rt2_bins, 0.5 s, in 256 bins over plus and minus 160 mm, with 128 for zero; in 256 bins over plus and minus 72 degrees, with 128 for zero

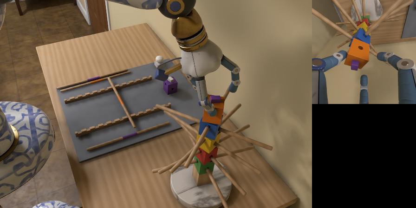R 611 -244 339, 36 -17 -91, 63 77 10, 70, tips 0 -49 147, 35 20 147, -35 20 147. Base. Camera 284 -680 807, 28 67 -68, 92 -38 0

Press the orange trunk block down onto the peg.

0 138 141 155 128 128 128 86 128 125 128 130 130 128 126 129 128 128 128 128
